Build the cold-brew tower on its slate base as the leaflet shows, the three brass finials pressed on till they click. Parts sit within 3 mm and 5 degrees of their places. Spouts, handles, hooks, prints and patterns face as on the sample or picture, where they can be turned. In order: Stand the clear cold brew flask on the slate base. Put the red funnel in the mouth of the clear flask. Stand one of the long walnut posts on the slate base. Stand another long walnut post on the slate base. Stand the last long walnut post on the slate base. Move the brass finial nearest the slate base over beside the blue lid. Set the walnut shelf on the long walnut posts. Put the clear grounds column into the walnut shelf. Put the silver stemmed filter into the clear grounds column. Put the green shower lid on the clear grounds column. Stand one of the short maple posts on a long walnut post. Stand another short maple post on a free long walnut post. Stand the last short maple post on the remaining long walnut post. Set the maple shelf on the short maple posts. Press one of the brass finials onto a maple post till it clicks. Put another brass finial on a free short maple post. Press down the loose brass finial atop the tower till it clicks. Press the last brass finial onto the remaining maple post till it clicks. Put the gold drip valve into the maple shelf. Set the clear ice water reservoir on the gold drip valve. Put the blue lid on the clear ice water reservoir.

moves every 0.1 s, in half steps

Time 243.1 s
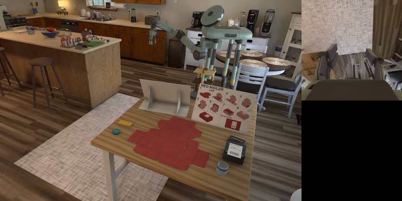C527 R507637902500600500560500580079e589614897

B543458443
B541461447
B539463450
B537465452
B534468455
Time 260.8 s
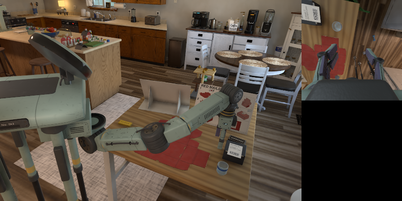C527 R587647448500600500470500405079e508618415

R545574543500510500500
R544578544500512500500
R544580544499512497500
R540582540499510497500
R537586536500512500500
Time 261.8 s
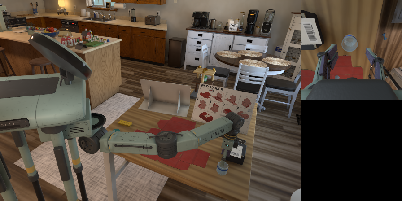C527 R604692465499600500453500412079e521640431

R502542501
R500522500
R500510500
hold
R500500500
R500500500
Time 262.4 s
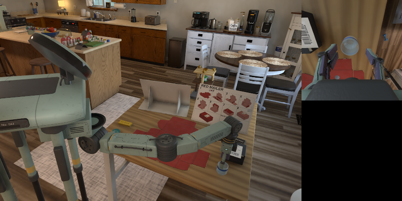C527 R604697465500600500453500412079e521643430

hold
hold
R505508503
R510520507
R508538507
R503550504
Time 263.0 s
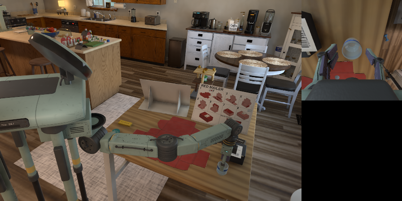C527 R606703466500600500453500412079e522646432

R500546500
R500534500
R498518499
hold
hold
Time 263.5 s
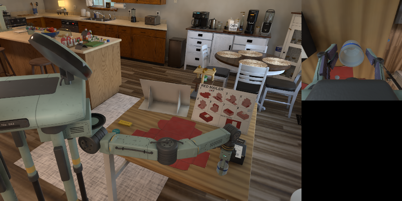C527 R606709465500600500453500412079e522649431

R502498501502500501468
R502500501
hold
hold
hold
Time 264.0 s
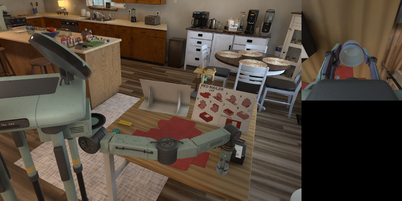C527 R606709466500600500453500412057e522649431

hold
hold
hold
hold
hold
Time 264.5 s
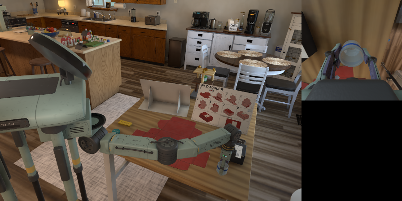C527 R606709466500600500453500412056e522649431

R500484500
R497466501
R493438505
R484420512
R473410524
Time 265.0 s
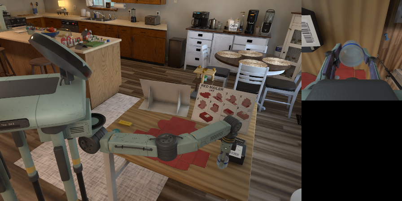C527 R604694468500600500453501412056e522643431

R461406534
R454414539
R447420544499502502500
R441426550
R439430554
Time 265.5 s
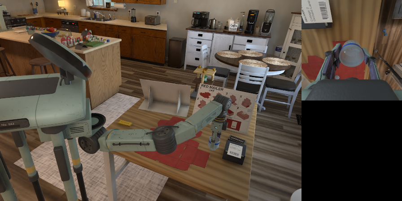C527 R590672480500600500452500412056e519631428

R436432556
R437434554
R436432556
R436432556
R436434556
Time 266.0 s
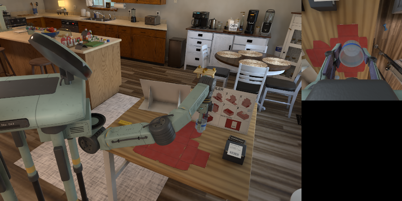C527 R572653495500600500452500412056e516621430

R435432558
R435432558
R438436553
R441440550
R445444548
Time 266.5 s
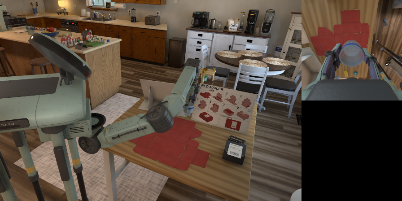C527 R555636510500600500452500412056e513611438

R458456536500502500500
R474472522
R490488510
hold
hold
hold
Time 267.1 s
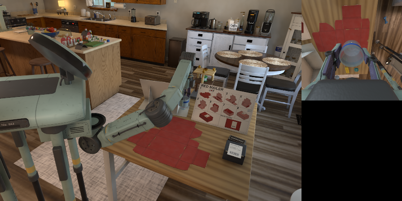C527 R550630514500600500451500413056e512607442

B499501499
B497502497
B494505493
R498498499 B491508489
B488511485
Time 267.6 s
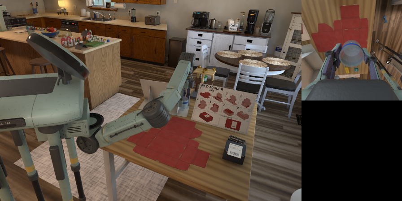C527 R549631511500600500449500414056e509607441

B484513481
B481516477
B479518474
B476521471
B473524467
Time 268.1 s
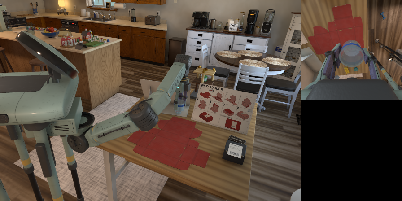C527 R542631502500600500441500419056e496607435

B471526463
B469528461
B466530458
B464533455
B462535452
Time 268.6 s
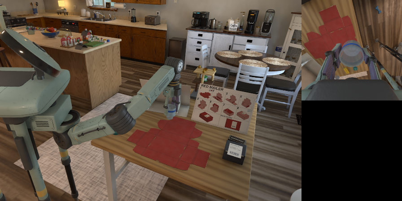C527 R528630487500600500429500430056e473607429

B460536450
B458539447
B456541444
B454542442
B453543441
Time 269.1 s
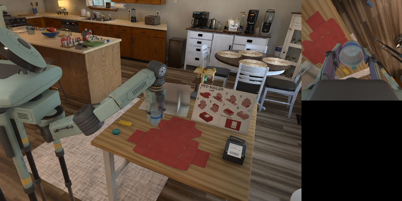C527 R506630471500600500416500446056e442607426

B453544441
B451546438
B450547436
B449547435
B449547436
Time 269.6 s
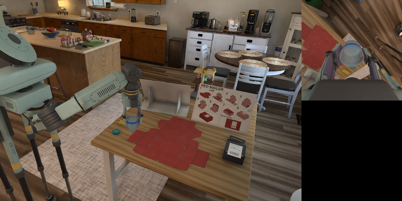C527 R479630459500600500405500467056e406607430

B448549434
B448550433
B447549433
B448548435
B449548435
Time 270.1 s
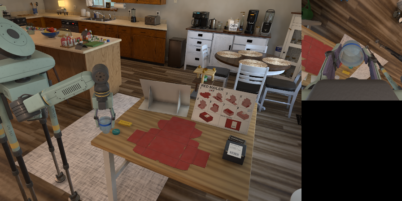C527 R447631454500600500400500492056e369607445

B449549434
B450547436
B449547436
B450546437
B452545439
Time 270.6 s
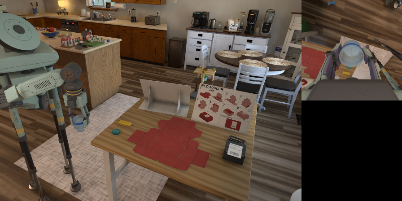C527 R417630458500600500401500517056e338607467

B453544440
B453543441
B455541444
B458539447
B459538448
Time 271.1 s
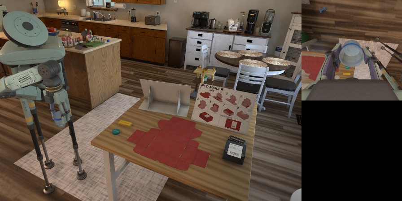C527 R392630466500600500407500537056e317607492

B460536450
B462534453
B466531457
B467529459
B469527462
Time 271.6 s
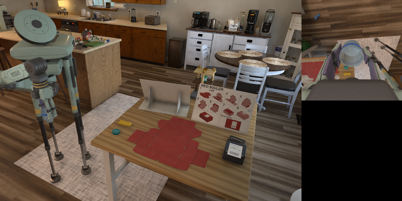C527 R373631476500600500415500552056e303607516

B473524466
B475522469
B478519473
B481517477
B484514480
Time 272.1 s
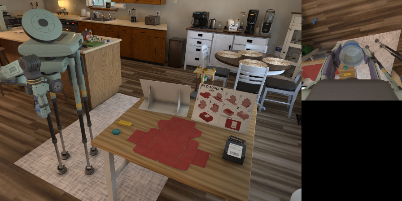C527 R362630485500600500421500561056e297607532

B487511483
B489509487
B492507491
B496504495
hold
